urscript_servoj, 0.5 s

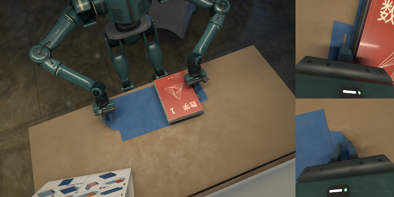R joints 85 53 -114 101 -129 54 66, 525 -293 823, 44 -10 -89, -2 -99 10, 22. L joints 70 47 -92 98 -125 64 59, 521 222 816, 35 1 -94, -1 -100 -1, 0. Torso joints 396. Base. Camera 1018 -133 1878, -46 7 -89, 32 94 -9
servoj([1.4882, 0.9260, -1.9940, 1.7609, -2.2452, 0.9459, 1.1588]) # right
rq_move(203) # right
servoj([1.2130, 0.8173, -1.6029, 1.7046, -2.1732, 1.1252, 1.0242]) # left
rq_move(255) # left
set_torso([0.396])
set_base([0.000, 0.000, 0.0000])

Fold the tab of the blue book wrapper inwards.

servoj([1.5013, 0.7814, -2.0358, 1.7581, -2.3356, 1.1738, 1.2312]) # right
rq_move(204) # right
servoj([1.2072, 0.8130, -1.6060, 1.6951, -2.1729, 1.1174, 1.0214]) # left
rq_move(254) # left
set_base([0.000, 0.000, 0.0001])
